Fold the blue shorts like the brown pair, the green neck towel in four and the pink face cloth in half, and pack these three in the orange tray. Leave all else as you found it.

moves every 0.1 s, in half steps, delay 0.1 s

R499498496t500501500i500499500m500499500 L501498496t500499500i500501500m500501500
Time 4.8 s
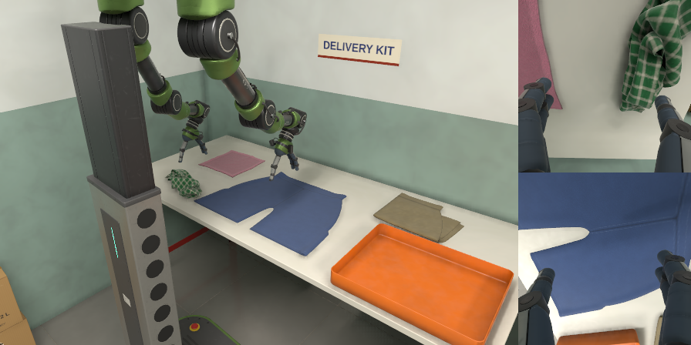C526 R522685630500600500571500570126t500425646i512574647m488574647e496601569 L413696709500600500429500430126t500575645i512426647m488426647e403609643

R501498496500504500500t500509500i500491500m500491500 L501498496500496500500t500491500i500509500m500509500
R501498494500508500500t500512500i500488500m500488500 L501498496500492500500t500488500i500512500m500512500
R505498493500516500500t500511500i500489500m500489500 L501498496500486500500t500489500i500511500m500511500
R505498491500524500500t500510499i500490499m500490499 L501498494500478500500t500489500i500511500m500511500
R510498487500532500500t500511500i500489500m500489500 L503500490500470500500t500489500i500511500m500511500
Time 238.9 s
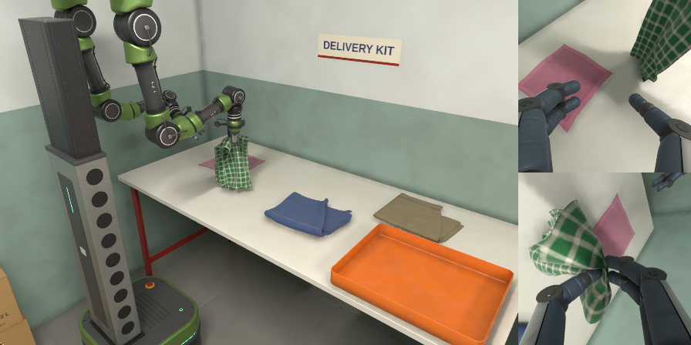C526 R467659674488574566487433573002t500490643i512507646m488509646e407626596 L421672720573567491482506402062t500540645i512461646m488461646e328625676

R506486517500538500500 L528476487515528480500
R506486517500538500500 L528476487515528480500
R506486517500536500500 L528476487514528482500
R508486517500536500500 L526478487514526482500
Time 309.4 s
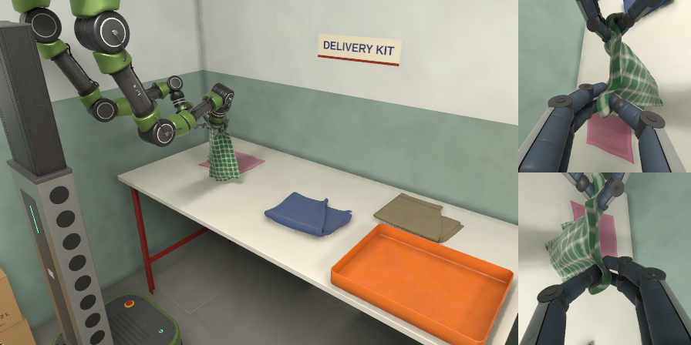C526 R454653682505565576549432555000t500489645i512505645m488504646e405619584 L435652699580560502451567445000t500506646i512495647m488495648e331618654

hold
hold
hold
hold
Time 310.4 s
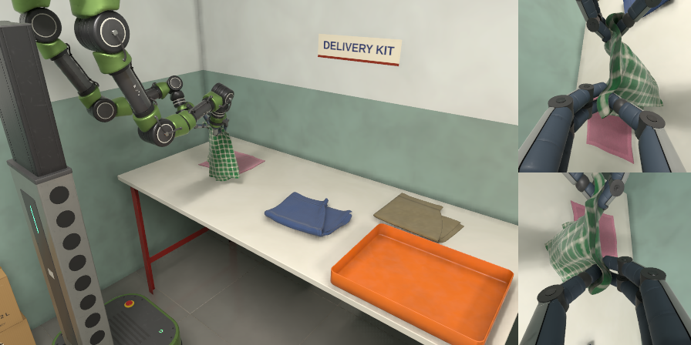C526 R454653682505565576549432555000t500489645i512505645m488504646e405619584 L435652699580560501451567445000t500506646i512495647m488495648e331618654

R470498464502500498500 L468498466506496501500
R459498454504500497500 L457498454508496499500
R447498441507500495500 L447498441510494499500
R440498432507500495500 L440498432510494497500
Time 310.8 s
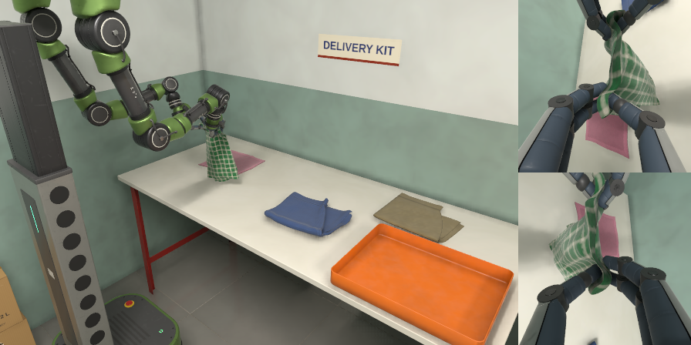C526 R449653676505564577548431554000t500489645i512505645m488504646e401622579 L430652694580560505452569446000t500506646i512495647m488495648e326620650

R437500427507500493500 L435500427510494497500
R435500425507500493500 L433500427510494497500
R435500425507498493500 L433500427510494497500
R435500425507498495500 L435500427510494497500
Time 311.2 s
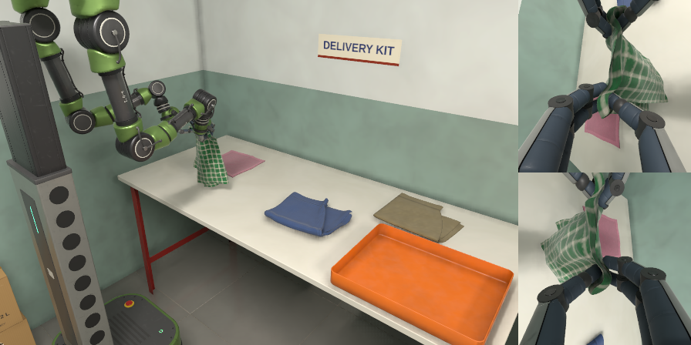C526 R439653664508561579546427551000t500489645i512505645m488504646e390625566 L419652682580558512455573449000t500506646i512495647m488495648e313625639

R435500427507500495500 L435500427508496497500
R435502427507500495500 L433502427509500495500
R435502427507500495500 L433502427507500495500
R435504425507500495500 L433504427507500493500
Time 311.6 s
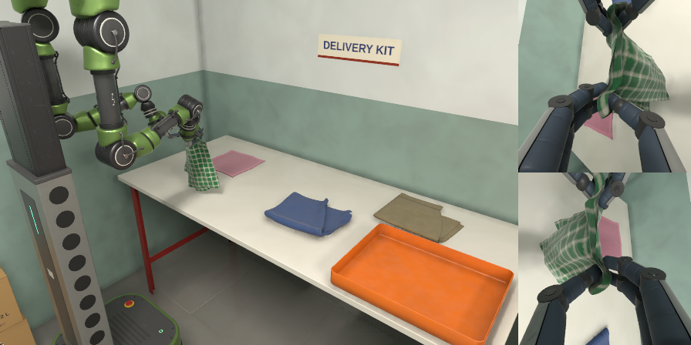C526 R428653652510557581543424548000t500489645i512505645m488504646e379626551 L408653670581556516457576452000t500506646i512495647m488495648e299626629

R433504425507500493500 L433504427507500495500
R433506425507500493500 L433506427507500493500
R435506427507500493500 L433508427507502495500
R435508427507500495500 L435510427505502495500
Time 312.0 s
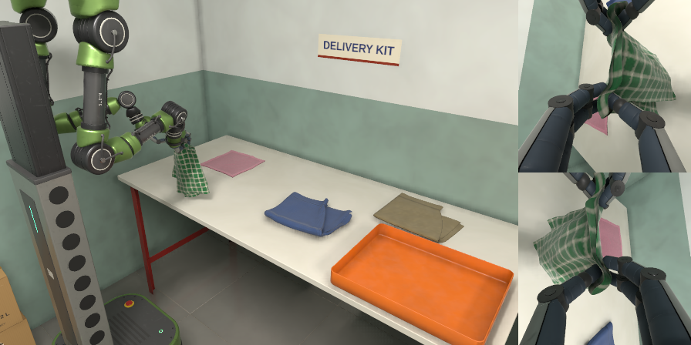C526 R417654639512554584540420545000t500489645i512505645m488504646e366622536 L397654657583552519460580455000t500506646i512495647m488495648e282624622

R436516429 L436516429
R440526432500498502500 L440526434500500500500
R449536441 L447534443498500502500
R460538452496500503500 L457540454496500503500
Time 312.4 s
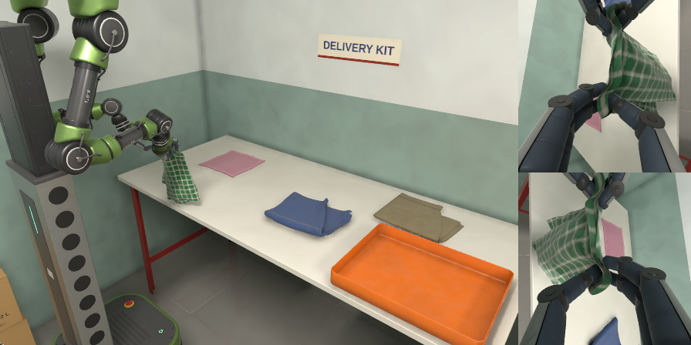C526 R407657628512552585539419544000t500489645i512505645m488504646e356615521 L387657645584551519461581456000t500506646i512495647m488495648e265619620

R470536466496500503500 L470536468496500503500
R479528475 L479530477
R490518485 L488518486498500502500
hold
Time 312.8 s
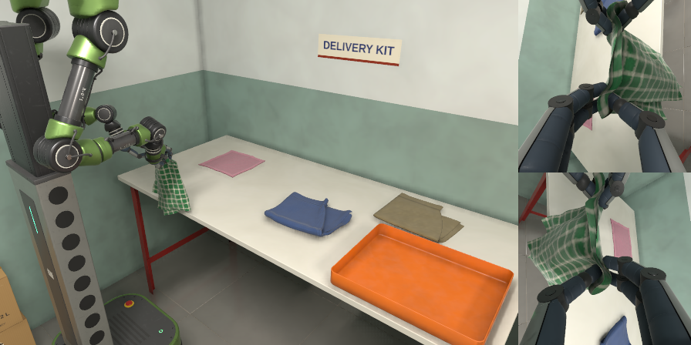C526 R401662622511554584540421546000t500489645i512505645m488504646e352610514 L381662640583553518460579455000t500506646i512495647m488495648e258616623

hold
R500500500
hold
hold
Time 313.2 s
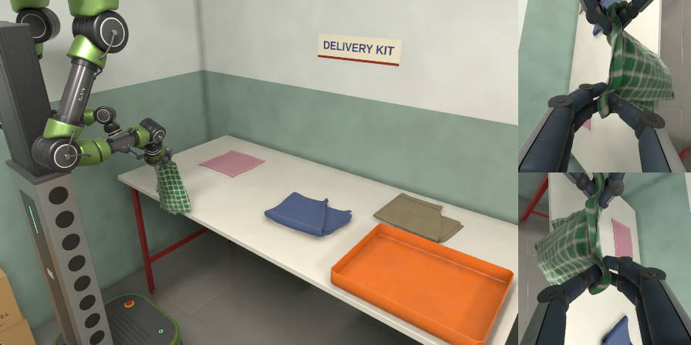C526 R401663621511554583540421546000t500489645i512505645m488504646e351610514 L381663639583553518460579454000t500506646i512495647m488495648e257615623

R500502500 L500504500
R500514498e498516502 L500514500e500516500
R500532498e498534502 L500534500e500534500
R500552498e498550502 L500552500e500550500
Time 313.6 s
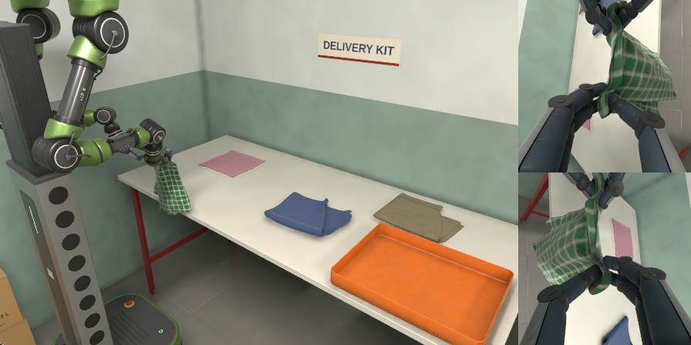C526 R401665621511554583540421546000t500489645i512505645m488504646e351610514 L381665639583553518459579454000t500506646i512495647m488495648e257616623

R500562500e500556502 L500562500e500554498
R500564500e500556502 L500562500e500554498
R500558500e500554502 L500558500e500554498
R500550500e500554500 L500550500e500554498
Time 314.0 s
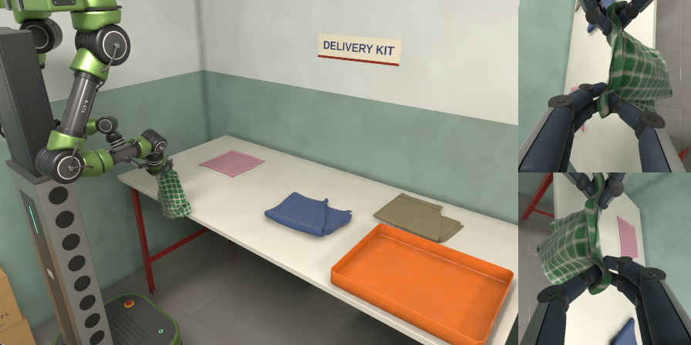C526 R401675621511554583540421546000t500489645i512505645m488504646e351619514 L381675639583553518459579454000t500506646i512495647m488495648e257624623

R500536500e498548500 L500536500e500548498
hold
hold
hold
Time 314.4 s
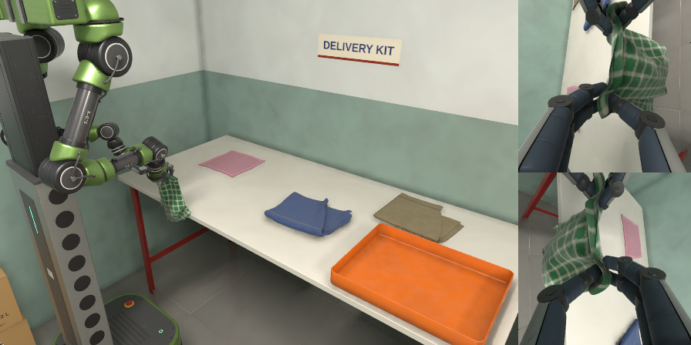C526 R401681621511554583540421546000t500489645i512505645m488504646e351627514 L381681639583553518459579454000t500506646i512495647m488495648e257633623

hold
hold
hold
hold
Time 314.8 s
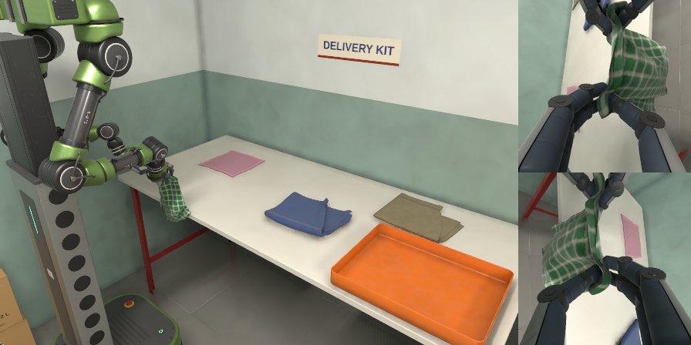C526 R401681621511554583540421546000t500489645i512505645m488504646e351627514 L381681639583553518459579454000t500506646i512495647m488495648e257633623

hold
hold
hold
R497496494 L495496495
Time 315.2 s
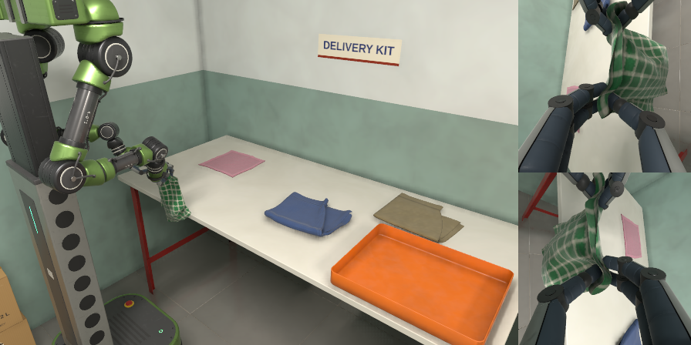C526 R401681621511554583540421546000t500489645i512505645m488504646e351627514 L381681639583553518459579454000t500506646i512495647m488495648e257633623

R493492489 L491492491
R484488482 L482488482
R479486475500500502500 L477486475500500502500
R470490466498500502500 L468490468
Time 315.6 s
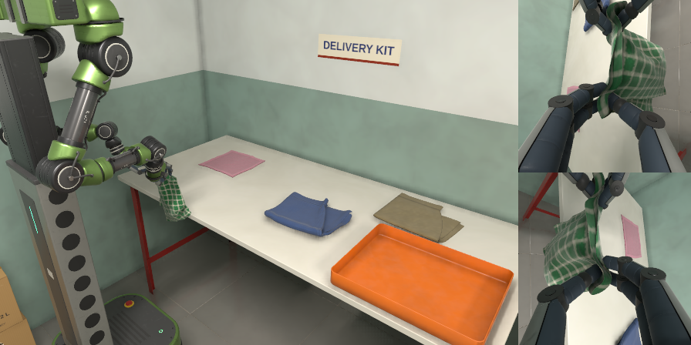C526 R399679619511554583540421546000t500489645i512505645m488504646e350626512 L380679637583553518459579454000t500506646i512495647m488495648e256632624

R467496461 L464496463498502502500
R466506463496500503500 L464508463496502503500
R472514468 L472514468496500503500
R481518477498500504500 L479518477
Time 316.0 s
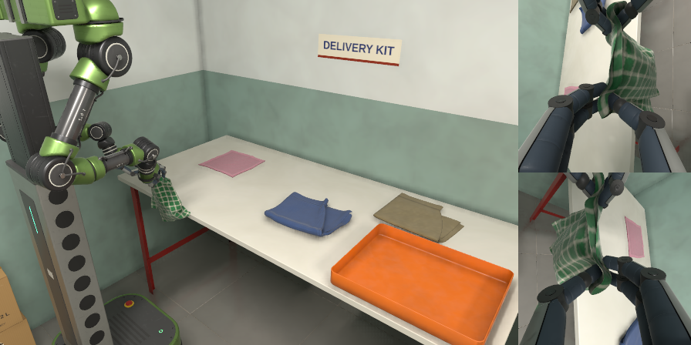C526 R394679613510556582542422547000t500489645i512505645m488504646e348621506 L374679631582555517458578453000t500506646i512495647m488495648e250629630

R486518484 L486516486498500502500
R493512491498500502500 L493510493
R497506496 L496506498
hold
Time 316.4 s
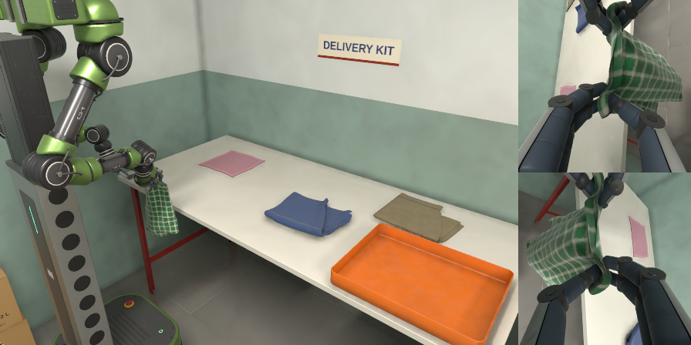C526 R392682611510557582543423548000t500489645i512505645m488504646e348619503 L372681628582556516457577452000t500506646i512495647m488495648e248628634

hold
hold
hold
L500500500
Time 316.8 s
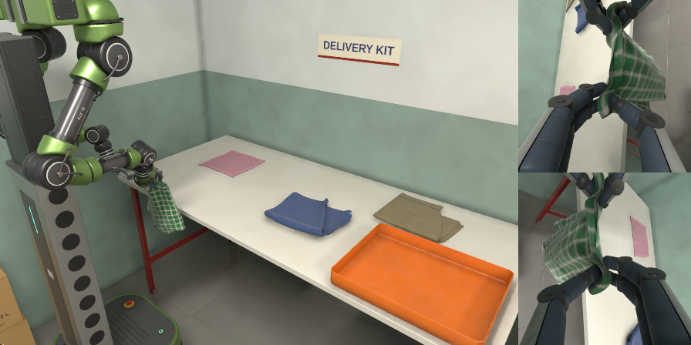C526 R391682610510557582543424548000t500489645i512505645m488504646e348619503 L371682628582556516457577452000t500506646i512495647m488495648e248628634

hold
hold
hold
hold
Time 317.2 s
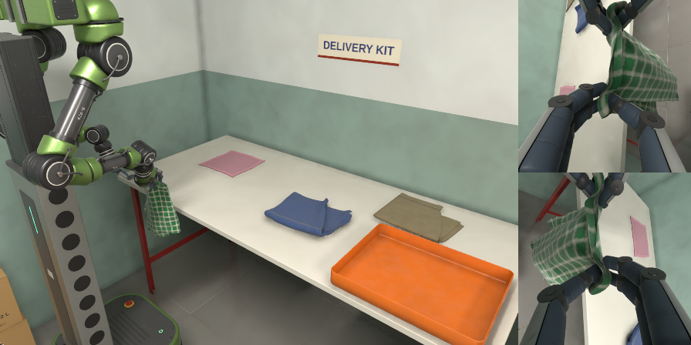C526 R392682610510557582543424548000t500489645i512505645m488504646e348619503 L371682628582556516457577452000t500506646i512495647m488495648e248628634

hold
hold
hold
hold
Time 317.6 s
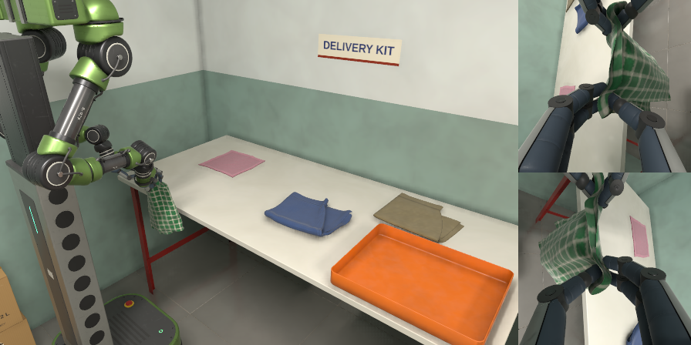C526 R392682610510557582543424548000t500489645i512505645m488504646e348619503 L371682628582556516457577452000t500506646i512495647m488495648e248628634

hold
hold
hold
hold
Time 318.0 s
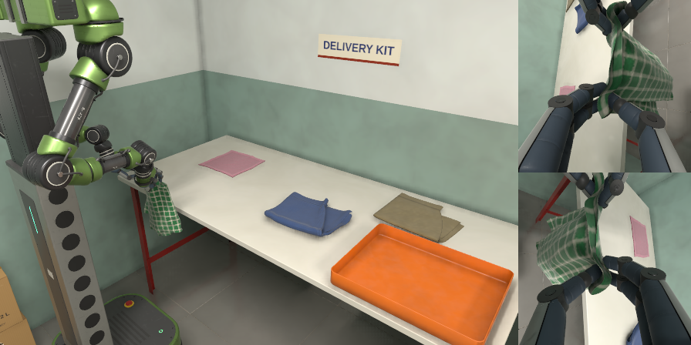C526 R392682610510557582543424548000t500489645i512505645m488504646e348619503 L371682628582556516457577452000t500506646i512495647m488495648e248628634

hold
hold
hold
hold
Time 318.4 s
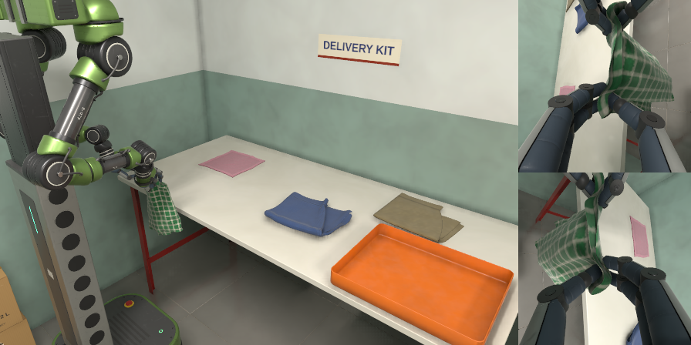C526 R392682610510557582543424548000t500489645i512505645m488504646e348619503 L371682628582556516457577452000t500506646i512495647m488495648e248628634

hold
hold
hold
hold
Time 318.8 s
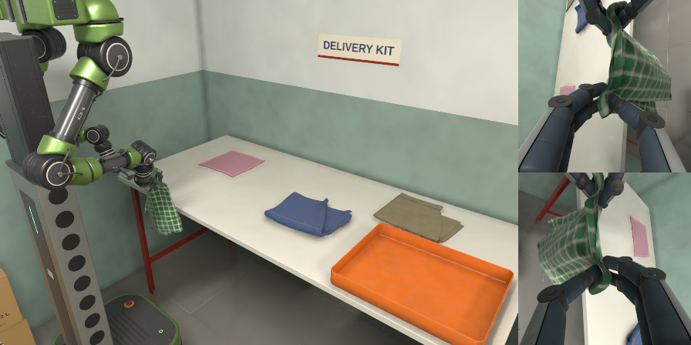C526 R392682610510557582543424548000t500489645i512505645m488504646e348619503 L371682628582556516457577452000t500506646i512495647m488495648e248628634

hold
hold
hold
hold
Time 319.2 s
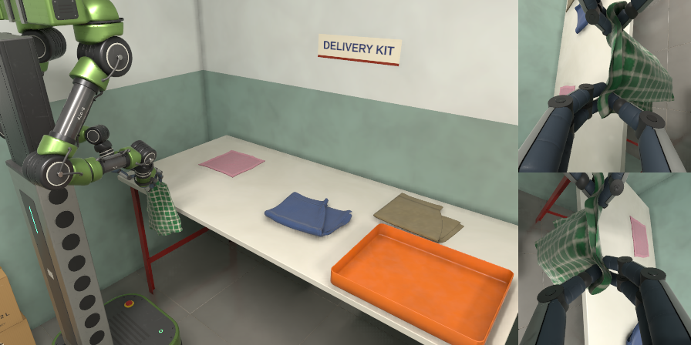C526 R392682610510557582543424548000t500489645i512505645m488504646e348619503 L371682628582556516457577452000t500506646i512495647m488495648e248628634

hold
hold
hold
hold
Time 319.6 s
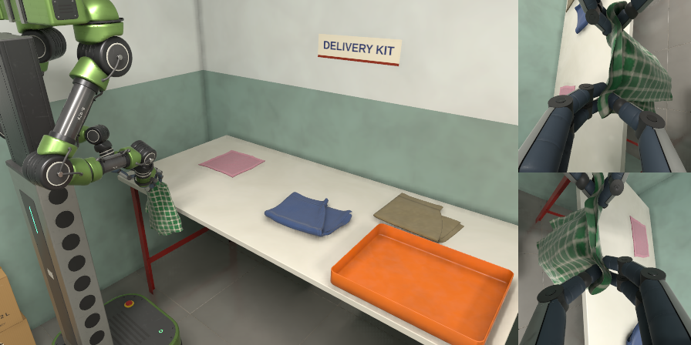C526 R392682610510557582543424548000t500489645i512505645m488504646e348619503 L371682628582556516457577452000t500506646i512495647m488495648e248628634

hold
hold
R503504504 L503504504500500502500
R509510509498500502500 L509510509498500502500
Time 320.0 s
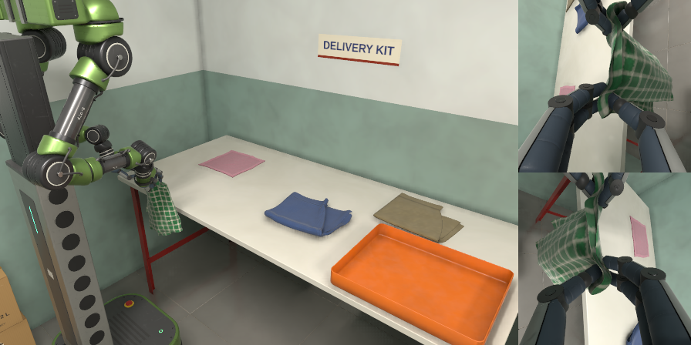C526 R392682610510557582543424548000t500489645i512505645m488504646e348619503 L371682628582556516457577452000t500506646i512495647m488495648e248628634

R516518516496500503500 L516518518496500503500
R521524523495500505500 L521524523495500505500
R528528530493500507500 L528530532493500507500
R534532537493500507500 L532532536493500507500
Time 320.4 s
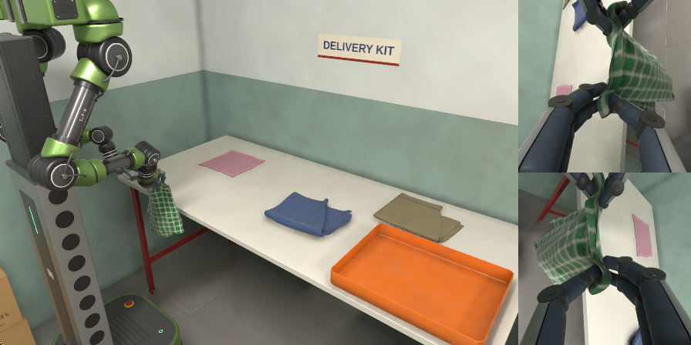C526 R394685613509559580544425550000t500489645i512505645m488504646e349622507 L374685631580558515456575450000t500506646i512495647m488495648e251629629

R539530541491500507500 L537532543491500507500
R541530544491500509500 L539530543491500509500
R543524546491500509500 L541526546491500509500
R543520546491500509500 L543520546491500509500
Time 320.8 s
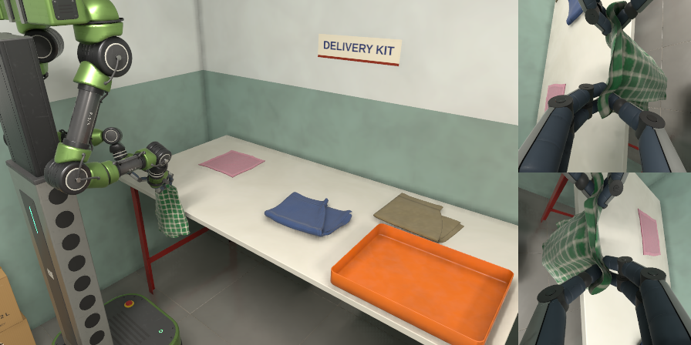C526 R400690620506563577548430553000t500489645i512505645m488504646e353630517 L380690638578562512452570447000t500506646i512495647m488495648e260634621

R542514548491500509500 L542514548491500509500
R544512548489500509500 L542510548491500509500
R544510548489500509500 L542510550491500509500
R544510548491500509500 L544510550491500509500
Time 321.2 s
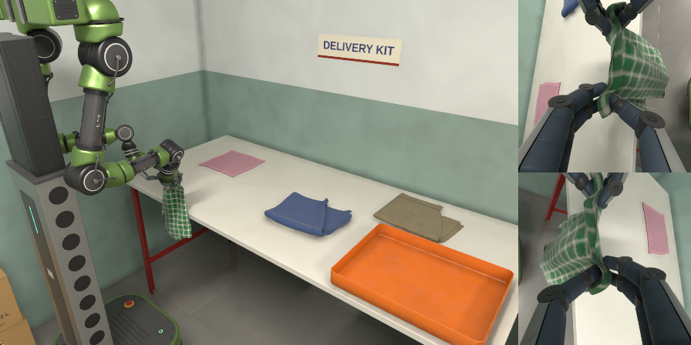C526 R407693628503568574551436557000t500489645i512505645m488504646e361637528 L387693646574566508449564443000t500506646i512495647m488495648e273639620

R544510548491500509500 L544512548491500509500
R542512548491500509500 L542512548491500509500
R543516546489500509500 L541516546491500509500
R541520544489500509500 L541520546491500509500
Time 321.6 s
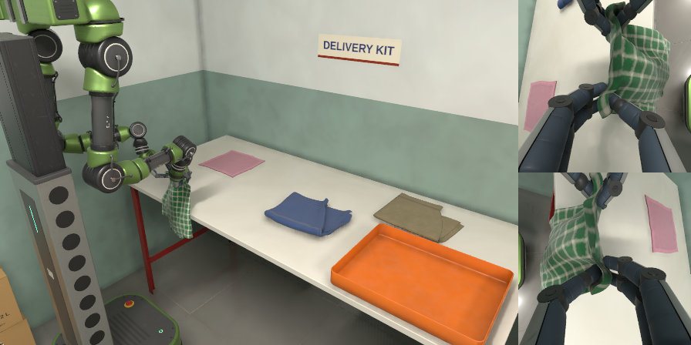C526 R415696637499572570555442560000t500489645i512505645m488504646e369641540 L395696654571570504446558440000t500506646i512495647m488495648e286642623

R539524543489500509500 L539524545491500511500
R539528543491500509500 L537528545491498511500
R537530543491500509500 L537530543491498511500
R537532541491500509500 L535532541489500509500
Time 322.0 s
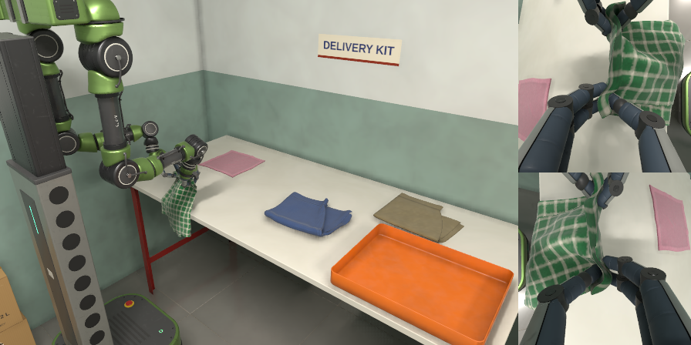C526 R422700644495576565557449564000t500489645i512505645m488504646e379643551 L402700662567575500443551436000t500506646i512495647m488495648e299644629

R535532539489500509500 L535532541489500509500
R537532539489500509500 L535532541489500509500
R537534539489500511500 L535534541491500511500
R535534539489500511500 L535534539491500511500
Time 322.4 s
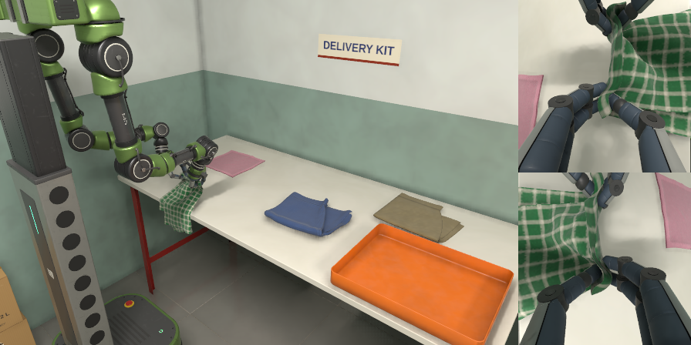C526 R428706651491579560560456567000t500489645i512505645m488504646e387643562 L408706669563578495440544433000t500506645i512495647m488495648e310643636

R532532534489500509500 L532532536491500511500
R526526530491500507500 L526528530491500509500
R521520523493500505500 L519520523493500507500
R514514516496500503500 L512514516496500503500
